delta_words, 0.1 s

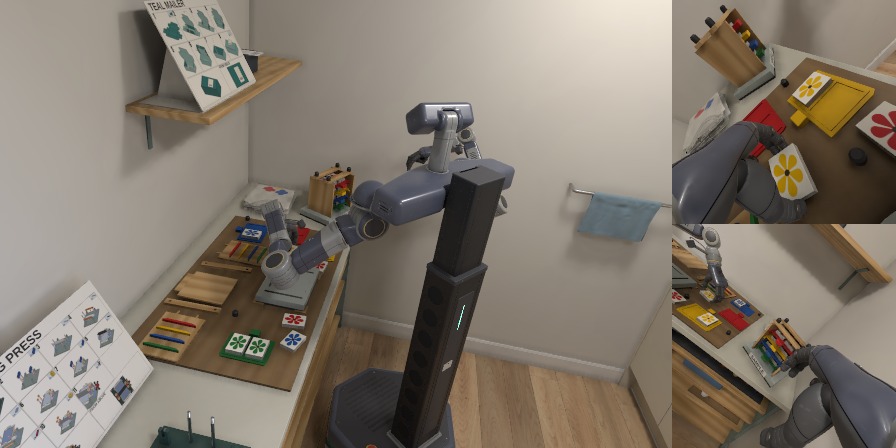R 423 746 1878, -26 97 2, -96 -26 11, 77, tips 15 1 124, 24 93 125, 6 93 125, -10 40 66, -22 39 60. L -92 981 1567, 0 100 -1, -37 -1 -93, 65, tips 15 -6 125, 24 -87 125, 6 -87 125, -10 -41 62, -21 -40 56. Base. Camera 1024, 5 48 88, 100 -9 0

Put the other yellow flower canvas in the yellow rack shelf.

R right 0 tipaway 0t500500500i500499500m500500500r500500499l500500499 L right 1 up 7 tipaway 0 close 15t501486500i499508500m500508499r500500497l500500499 B500500500
